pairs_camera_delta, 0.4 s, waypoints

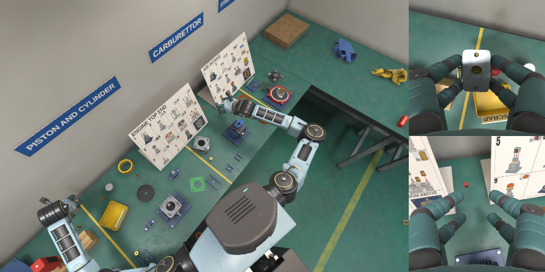R 98 -180 1174, -48 -22 85, 76 -58 29, 32, tips 19 -24 131, 19 24 131, -19 24 131, -19 -24 131. L -595 323 916, -32 25 91, 48 -78 39, 35, tips 19 25 129, 19 -26 130, -19 -21 129, -19 21 129. Base. Camera 1144, 0 -44 -90

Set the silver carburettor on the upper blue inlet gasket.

R: position x=+0 y=-2 z=-4 grip=+1 thumb thumb_x=+0 thumb_y=+0 thumb_z=+0 index index_x=+0 index_y=+1 index_z=+0 middle middle_x=+0 middle_y=+0 middle_z=+0 ring ring_x=+0 ring_y=+0 ring_z=+0 | L: position x=+32 y=-22 z=-78 rotation rx=-0.2 ry=+0.4 rz=-0.2 grip=-15 thumb thumb_x=+0 thumb_y=-17 thumb_z=-6 index index_x=+0 index_y=+29 index_z=-12 middle middle_x=+0 middle_y=+20 middle_z=-8 ring ring_x=+0 ring_y=-21 ring_z=-8 | base forward=+0 left=+0 turn_left=+0.0
